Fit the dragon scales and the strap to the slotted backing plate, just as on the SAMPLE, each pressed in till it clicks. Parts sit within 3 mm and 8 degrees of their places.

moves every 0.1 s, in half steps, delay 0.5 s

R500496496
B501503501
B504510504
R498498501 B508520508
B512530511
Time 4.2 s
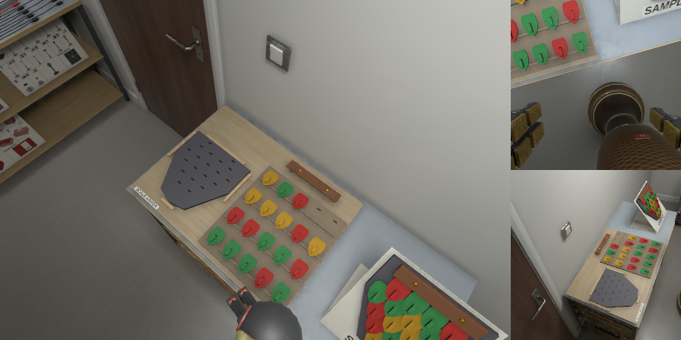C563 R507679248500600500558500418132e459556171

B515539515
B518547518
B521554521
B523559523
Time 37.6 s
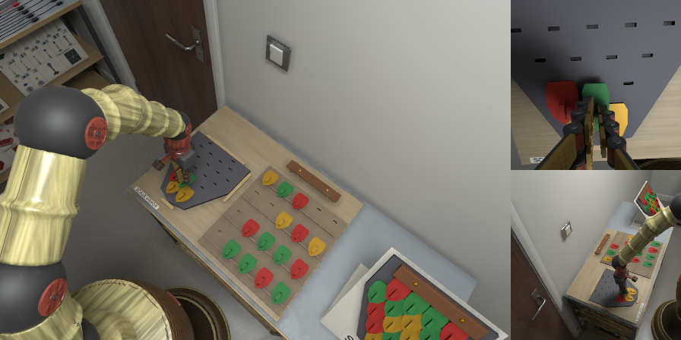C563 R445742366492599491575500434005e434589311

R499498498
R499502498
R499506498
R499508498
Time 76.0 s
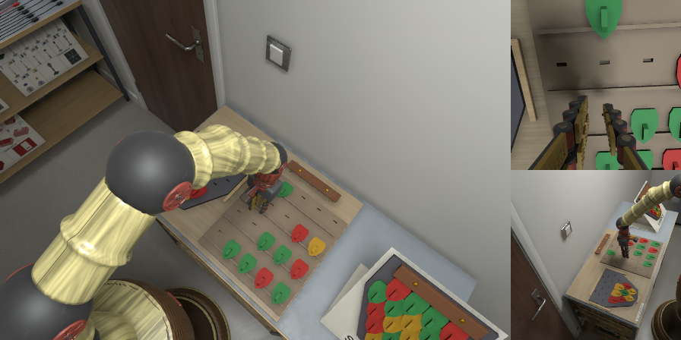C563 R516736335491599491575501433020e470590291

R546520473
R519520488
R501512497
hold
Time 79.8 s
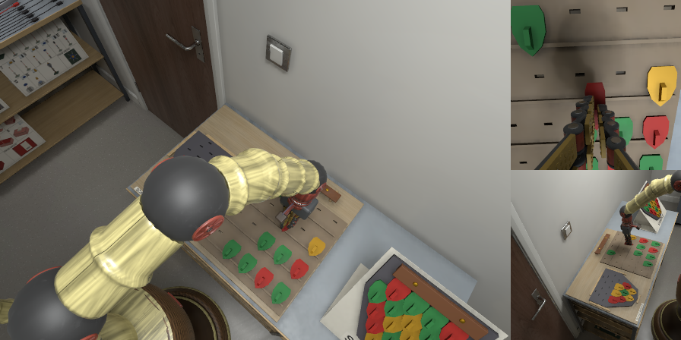C563 R527735328493599490575499434003e473590289

R399496553503502501500
R399498553
R399500553
R401502553
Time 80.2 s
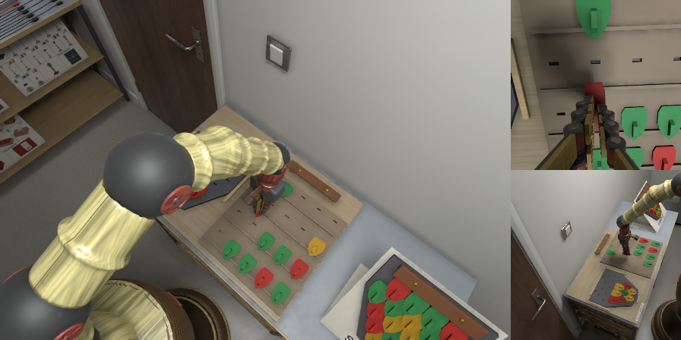C563 R503735341493599490575499434003e462587295

R410514546
R424524539
R453530524
R482526510
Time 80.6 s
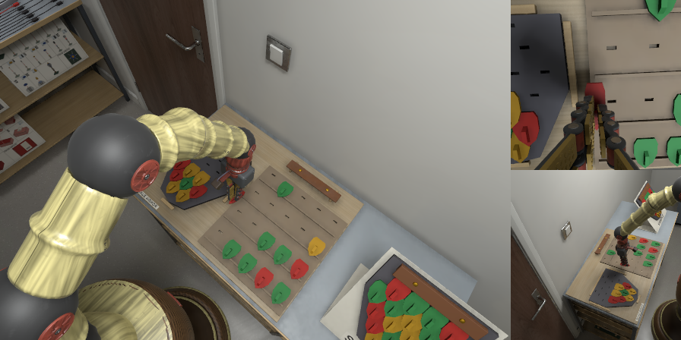C563 R484735352493599491575499434003e451586300

R499516498
hold
hold
hold
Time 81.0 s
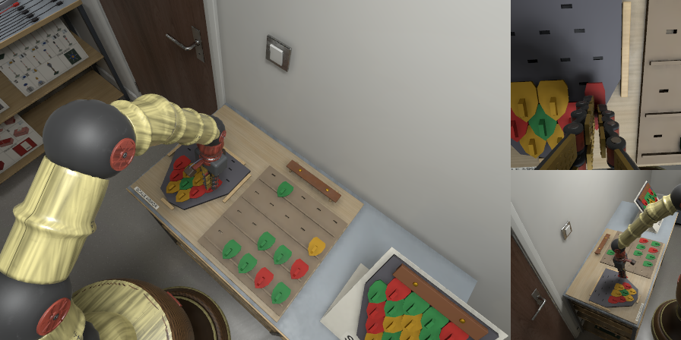C563 R467738361493599490575499434003e444589307

hold
hold
hold
R503496497
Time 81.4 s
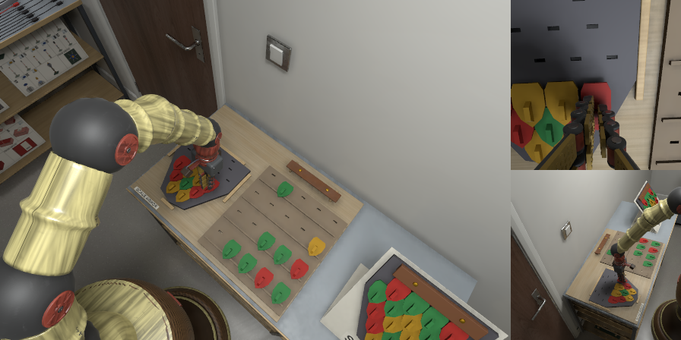C563 R466742362492599491575500434005e445590308

hold
hold
hold
R499498498
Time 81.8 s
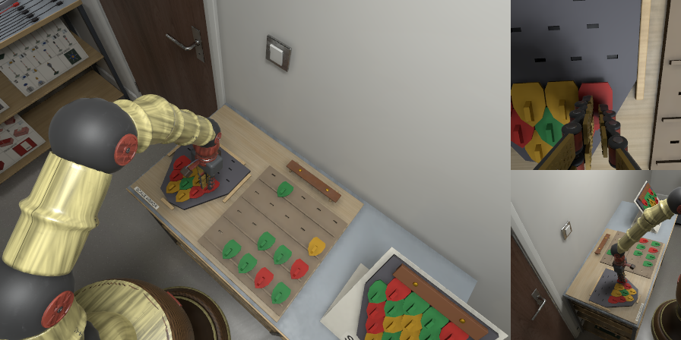C563 R466742362492599491575500434007e445590308

R499502496
R501506496
R501508496
R501508497
R499508498498500501500
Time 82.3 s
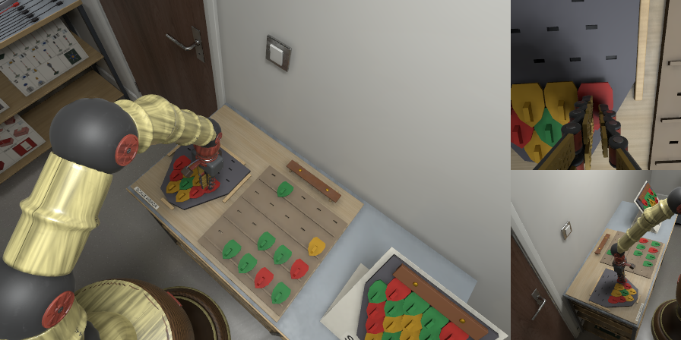C563 R466742362492599491575500434007e445590308

R499508498497500503500
R501508497497500503500
R501508497497500503500
R501514496
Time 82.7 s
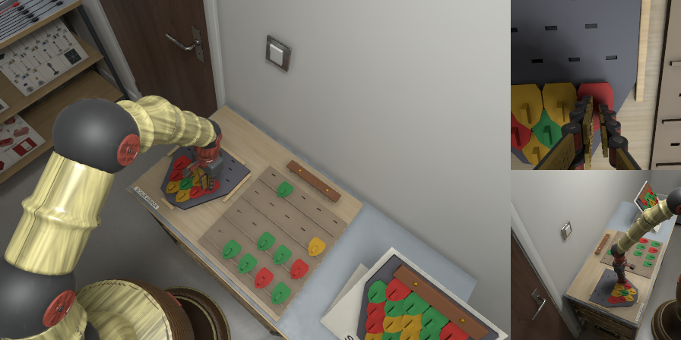C563 R466744362492599491575500434007e446592309

R499516496
hold
Re511512522
hold
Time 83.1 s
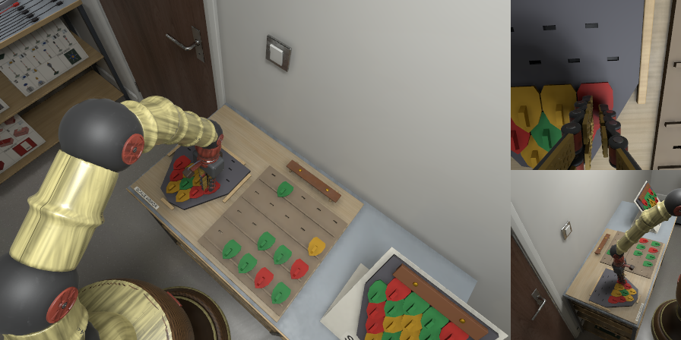C563 R466745362491599490575500434007e447593310

hold
R501514496498500501500
R501510496500500500513
R501502496503500497500
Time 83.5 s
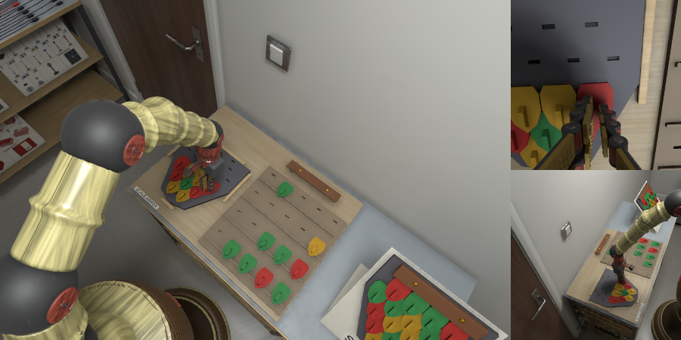C563 R466745362490599489575500434007e447594311

R501496496505500496500
R501494497503500497500
hold
hold
R496496495
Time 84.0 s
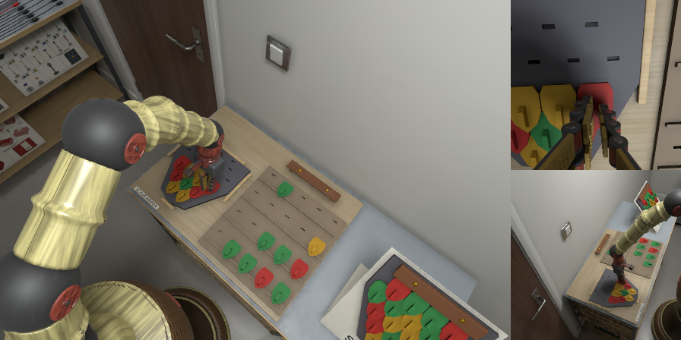C563 R466745362491599489575500434007e447593311

hold
hold
hold
R501484497
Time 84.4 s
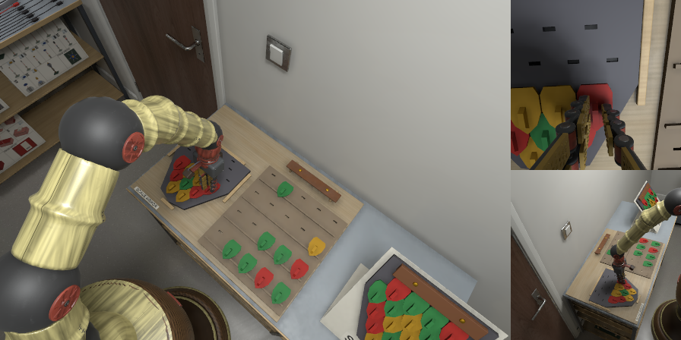C563 R467745362492599491575500434020e446592310

R508472498
R533460498
R561458495
R591466496
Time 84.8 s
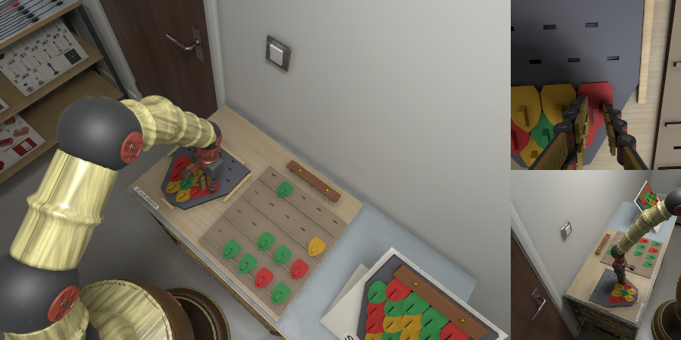C563 R466745362492599491575500434020e446592310

R606484495
R613494497
R612496496
R612496496
